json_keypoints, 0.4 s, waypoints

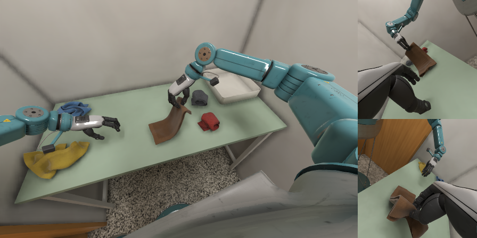R 502 -177 953, -1 -3 -100, 13 99 -3, 4, tips 15 34 124, 21 52 125, 6 54 126. L 517 138 888, 3 -25 -97, -8 96 -25, 58, tips 15 -10 125, 21 -84 126, 4 -83 125. Base. Head -22 52. Camera 138 -28 1356, 57 -23 -79, -38 -93 0
{"right": {"points": [502.9, -173.8, 1072.7, 500.2, -189.2, 953.2, 503.2, -165.7, 952.4], "thumb": [14.6, 34.4, 124.0], "index": [20.6, 52.1, 124.7], "middle": [6.2, 54.0, 125.6]}, "left": {"points": [513.3, 168.0, 1004.1, 513.5, 175.3, 878.1, 520.1, 99.9, 898.1], "thumb": [15.2, -10.2, 124.6], "index": [20.9, -83.7, 125.6], "middle": [4.2, -83.4, 125.0]}, "base": [0.0, 0.0, 0.000], "head": [-0.385, 0.908]}

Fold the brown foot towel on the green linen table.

{"right": {"points": [502.7, -176.7, 1114.4, 500.9, -185.1, 994.3, 505.0, -165.5, 994.6], "thumb": [18.9, 66.2, 109.5], "index": [19.2, 33.2, 115.2], "middle": [5.1, 42.1, 119.4]}, "left": {"points": [513.5, 167.9, 1003.8, 513.7, 175.3, 877.8, 520.3, 99.7, 897.8], "thumb": [15.3, -10.3, 124.6], "middle": [4.1, -83.4, 125.0]}, "base": [0.1, -0.1, 0.000], "head": [-0.382, 0.908]}
